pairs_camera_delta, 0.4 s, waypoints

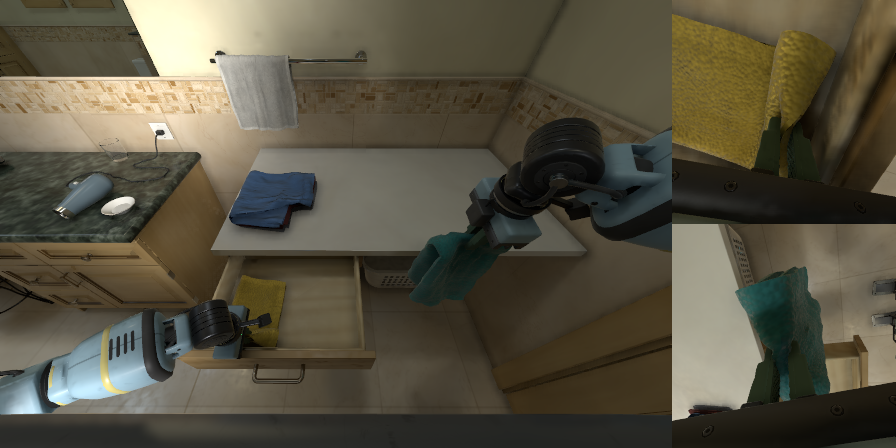R 267 32 445, 0 53 85, 1 85 -53, 10. L -246 310 614, -1 55 84, 1 84 -55, 9. Base. Head 0 46. Camera 1355, 0 -70 -72

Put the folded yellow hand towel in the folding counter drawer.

R: position x=+0 y=+0 z=-1 rotation rx=+0.1 ry=+0.1 rz=+0.2 grip=-4 | L: position x=+0 y=+4 z=+1 rotation rx=-0.3 ry=+0.0 rz=+0.0 grip=-4 | base forward=+1 left=+0 turn_left=+0.0 | head pan=-0.5 tilt=+0.0
